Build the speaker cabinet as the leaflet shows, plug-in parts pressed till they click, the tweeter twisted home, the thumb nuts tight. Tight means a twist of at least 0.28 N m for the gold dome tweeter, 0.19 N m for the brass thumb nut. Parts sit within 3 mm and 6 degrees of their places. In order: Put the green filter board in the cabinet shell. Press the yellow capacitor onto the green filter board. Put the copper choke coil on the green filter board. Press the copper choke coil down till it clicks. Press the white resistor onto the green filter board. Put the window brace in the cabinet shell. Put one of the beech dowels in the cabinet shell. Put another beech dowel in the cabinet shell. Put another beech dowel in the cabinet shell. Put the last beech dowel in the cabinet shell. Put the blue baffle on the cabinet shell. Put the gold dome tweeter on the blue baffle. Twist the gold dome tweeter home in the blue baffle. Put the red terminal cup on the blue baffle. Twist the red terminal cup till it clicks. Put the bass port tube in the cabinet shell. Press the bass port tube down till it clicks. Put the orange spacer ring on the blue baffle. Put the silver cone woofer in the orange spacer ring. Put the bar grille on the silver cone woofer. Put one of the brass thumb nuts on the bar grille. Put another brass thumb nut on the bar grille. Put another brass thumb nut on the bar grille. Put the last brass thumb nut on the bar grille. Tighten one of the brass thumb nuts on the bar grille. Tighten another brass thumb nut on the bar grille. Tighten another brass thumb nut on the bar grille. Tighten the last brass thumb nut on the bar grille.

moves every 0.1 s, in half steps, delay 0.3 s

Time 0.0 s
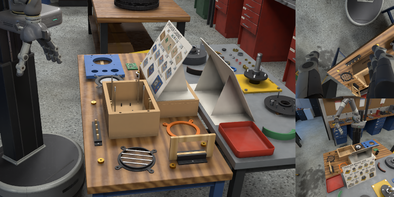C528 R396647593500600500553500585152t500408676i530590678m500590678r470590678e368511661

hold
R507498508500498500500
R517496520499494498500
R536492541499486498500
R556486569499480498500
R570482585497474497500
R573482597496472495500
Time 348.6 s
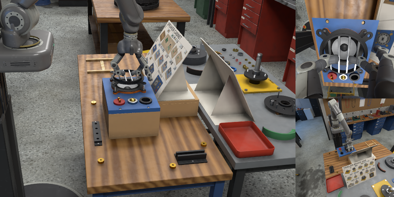C528 R487672631498600499598502518024t500472659i530594676m500519661r470596676e448522591

hold
hold
hold
R500508500
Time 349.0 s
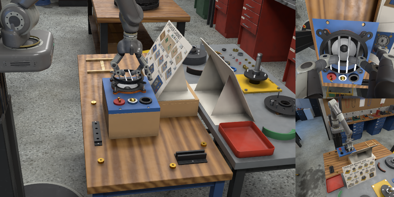C528 R487672632498600499598502520024t500472659i530594676m500519661r470596676e449522591

R499518498
R500518500
R500514500
R500508500
R500504500
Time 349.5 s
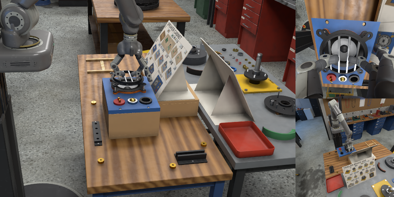C528 R487673632498600499598502520024t500472659i530594676m500519661r470596676e450523592

hold
hold
hold
hold
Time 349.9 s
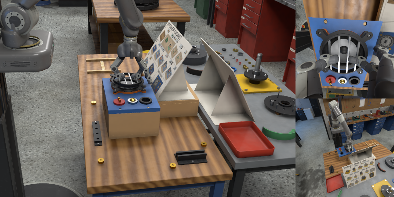C528 R487676632498600499598502519024t500472659i530594676m500519661r470596676e451525592

Rm500480490r500499500
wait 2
R500508500
R500516500
R500516500
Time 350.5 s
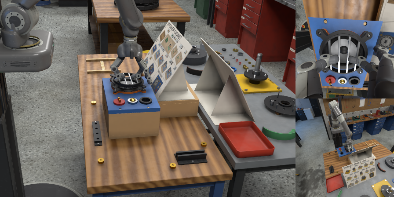C528 R487676632498600499598502519024t500472659i530594676m500520662r470595676e451525592

R500512500
hold
hold
hold
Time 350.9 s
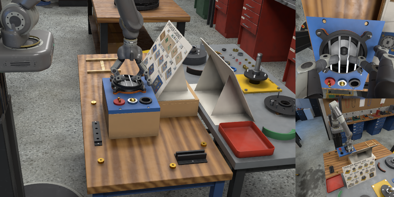C528 R487679632498600499598502520024t500473659i530594676m500520662r470595676e453526593

Rt500507496m500489495
Rt500499500m500499500
Rt500498500m500501500
R500498500t500497500m500503500
R500484500t500496500m500505500
R499470498t500492499i500513494m500511499r500513493
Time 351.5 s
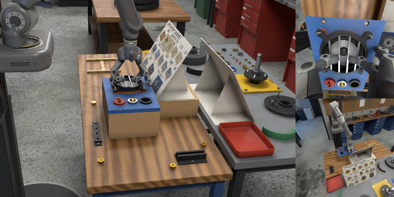C528 R488680632498600499598502520024t500472659i530594676m500520662r470595676e453527594

R498468499t500496499i500520489r500519489
R500476500t500498499i500517490m500506499r500520488
R502486499i500516489r500518488
R502492499t500501500i500511492r500512491
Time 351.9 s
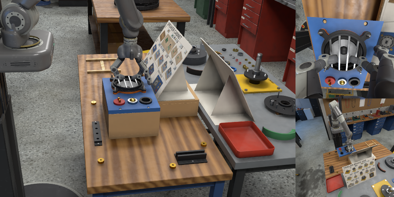C528 R487676632498600499598502519033t500468659i530596675m500525661r470597675e451525593

Ri500509494r500508494
Ri500506495
Ri500504497r500503497
hold
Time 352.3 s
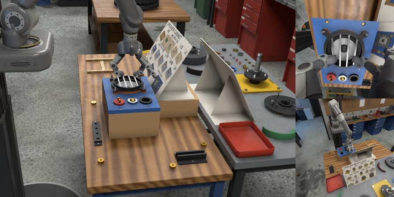C528 R487673632498600499598502519041t500466658i530618662m500530661r470622660e449523591

Ri500504497
Ri500502498
hold
hold
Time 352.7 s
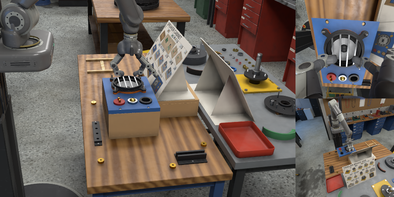C528 R488673632498600499598502519040t500467658i530623659m500530661r470624658e449523591

R500500485502498499500t500502499i500501499m500497498
R502500466502496499500t500506498i500499501m500491496r500495504
R504504436500494500500t500503499i500502498m500496498r500499501
R504506411499490498500t500506498i500499501m500491497r500495505
R503510393499488498500t500499501i500503497m500504502r500503498
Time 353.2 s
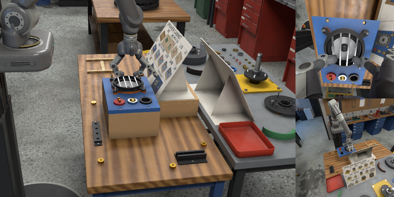C528 R488673630498600500598502521038t500468658i530622659m500529660r470624657e449522590

R500512383499486498500e489498430
R495514380499486498500
R489514380500486500500i500504496
R483514382500486500500
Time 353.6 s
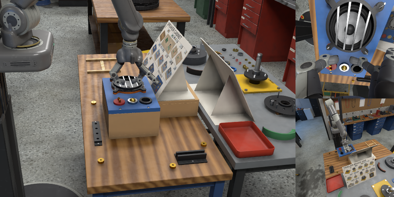C528 R488674609499600500596501528029t500471657i530622660m500524658r470622659e447521581

R480516385499486498500
R473516385499486498500
R468518386499486498500
R464524390499488498500
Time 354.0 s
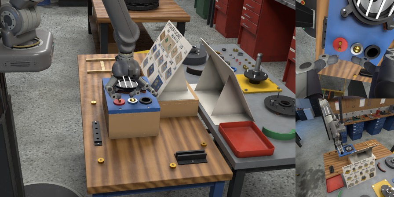C528 R486678583500600500592500539035t500470658i530622660m500528660r470624657e443521565

R462536395500488500500
R461556407500488500500
R465574419499490498500
R470586434499492498500
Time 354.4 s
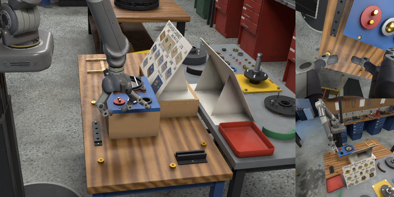C528 R478683558501600501587498549035t500470658i530622660m500528660r470625657e438523551

R473590445499494498500
R476580455498496499500
R481564466498496499500
R489542478
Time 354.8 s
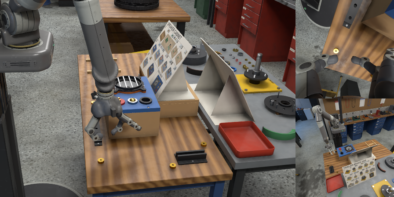C528 R471700541502600502583497555035t500470658i530622660m500528660r470625657e441534538

R494522487498498501500
R498510494
R499504498
R499502498
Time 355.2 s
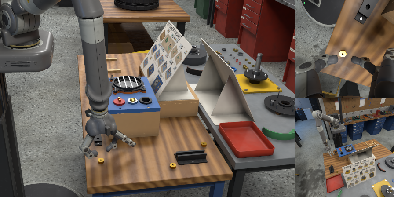C528 R467713534502600502582497558035t500470658i530622660m500528660r470625657e450545535

hold
hold
hold
hold
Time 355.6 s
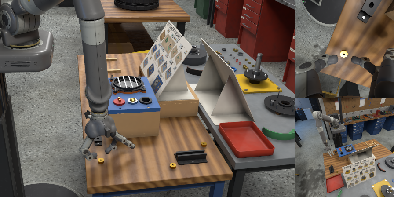C528 R467714533502600501581498558035t500470658i530622660m500528660r470625657e451546536

R500510500
R500520500
R500528500
R500532500
R500524500
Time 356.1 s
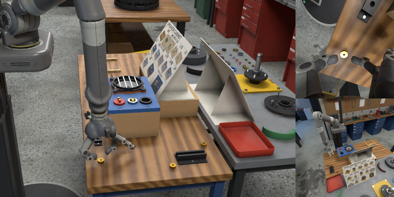C528 R467715534502600501581498558035t500470658i530622660m500528660r470625657e452547536

R500512500
R500506500
hold
hold
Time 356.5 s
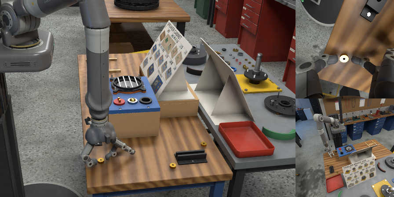C528 R467721533502600501581498558035t500470658i530622660m500528660r470625657e457553537

R500500500
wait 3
Rt500506500i500503497m500496500
hold
Rm500496500
Rt500503500m500496500
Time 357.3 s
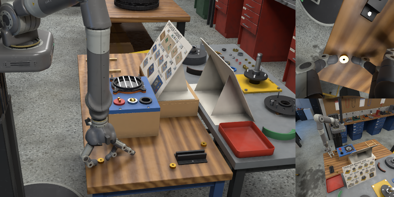C528 R467722533502600501581498558035t500470658i530622660m500528660r470625657e458554538

Rt500502500m500496500
Rt500502500m500496501
Rt500503500m500496501
Rt500499500m500499500
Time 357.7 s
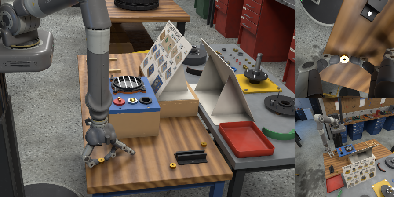C528 R467722533502600501581498558026t500475658i530621660m500524660r470625657e458554538

Rt500501499i500503497m500496498r500499501
Rt500504497i500499501m500492495r500496504
Rt500506496i500495504m500489494r500492507
Ri500493506r500491507
R500496500t500507497i500492506m500490496r500492506
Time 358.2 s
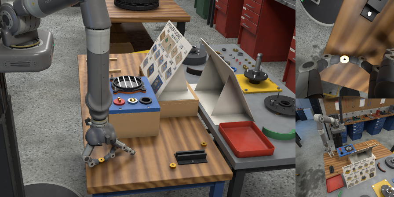C528 R467722533502600501581498558022t500476658i530621661m500521660r470625657e458554538

R500488500i500493505r500492506
R500484500i500495503r500492505
R500486500i500498501r500492505
R500490500r500493505
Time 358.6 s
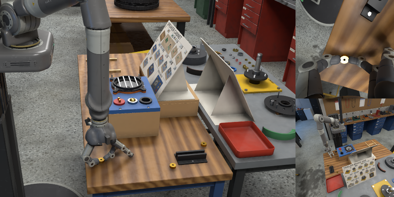C528 R467721533502600501581498558019t500477657i530614666m500519659r470615665e458554538

Rr500492504
R500498500r500494503
Rr500499500
Rr500497501
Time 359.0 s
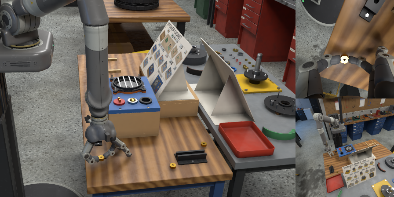C528 R467718533502600501581498558019t500477657i530604673m500519659r470607671e456551537

Rr500496502
hold
Rr500496502
hold
hold
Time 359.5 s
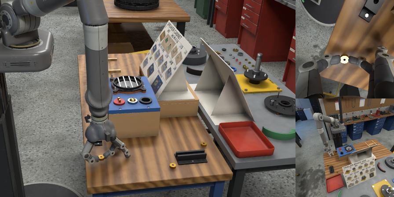C528 R467718533502600501581498558019t500477657i530603673m500519659r470600674e455551537

R504484505
R508464514
R514434525
R517410537e430428490
R525396547502498499500e419424495
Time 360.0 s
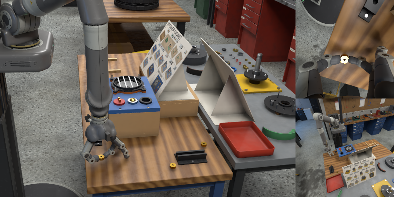C528 R467718534502600501581498558019t500477657i530603673m500519659r470596676e454549537

R529392554e426428510
R531398568502498501500e438436523
R533408580e454446533
R535426594502498501500
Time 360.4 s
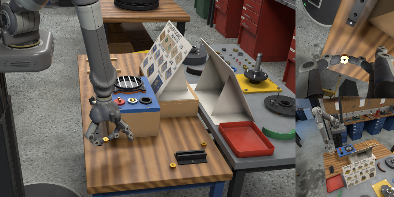C528 R471699541503600501581497558019t500477657i530603673m500519659r470596676e442534538

R534446607
R532464618502498501500
R525476624502496501500
R515482625
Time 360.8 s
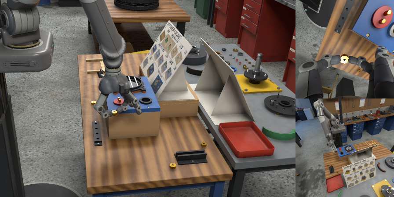C528 R478678558502600502580497559019t500477657i530603673m500519659r470596676e432522546

R505488626502498501500
R495490627502496501500e523498554
R486492626502496499500e519498557
R475496623502498499500
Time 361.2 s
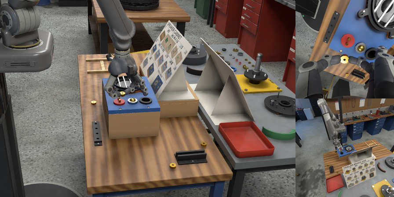C528 R484672585502600502579497561019t500477657i530603673m500519659r470596676e437518560

R466498621502496499500
R460500617
R455504612502498501500
R458512594504498501500
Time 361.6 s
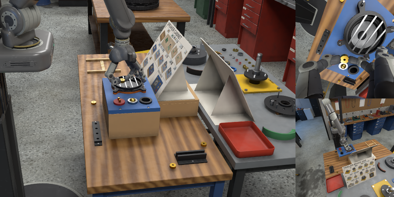C528 R481670613501600503578497562019t500477657i530603673m500519659r470596676e441518574

R463520572
R474516545
R487510525
R493504511
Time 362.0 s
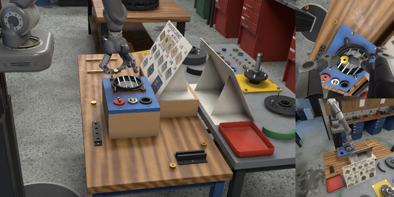C528 R472671635501600504577497564019t500477657i530603673m500519659r470596676e443518590

R497502503
R499500502
R499500502500498500500
R500500500
